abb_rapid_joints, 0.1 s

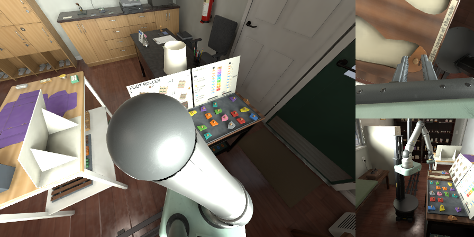R joints -87 27 -26 138 -14 19 108, 244 268 64, 24 -14 -96, -51 -86 0, 25. Torso joints 492. Base. Head 10 54. Camera 4 162 734, 58 10 -81, 17 -99 0
MoveAbsJ [-86.7,27.2,-26.0,138.1,-14.2,18.8,107.5], vmax, fine, tool0;
g_MoveTo 25.3;
Set_torso [492.3];
Set_base [0.0,0.0,0.0];
Set_head [9.7,54.0];

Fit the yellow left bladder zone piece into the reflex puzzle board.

MoveAbsJ [-76.8,23.4,-23.9,136.9,-15.0,20.6,97.6], vmax, fine, tool0;
Set_base [-0.1,0.2,0.0];
